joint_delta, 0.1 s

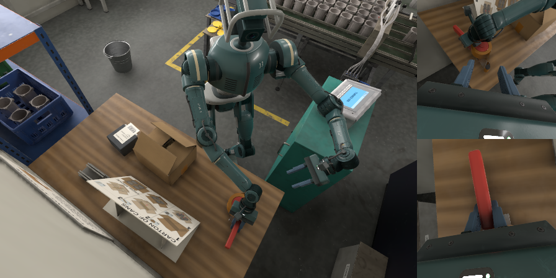R joints 71 4 -88 35 -137 69 85, 682 -163 24, 41 -37 -83, -66 -75 0, 22. L joints 76 26 -60 59 -67 82 -66, 590 73 249, -6 -77 -64, -100 8 0, 50. Torso joints 387. Base. Camera 831 -377 1099, -50 16 -85, 24 97 4

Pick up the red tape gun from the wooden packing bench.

R529529509563512547501479 L500501500501500500500500 B500500500
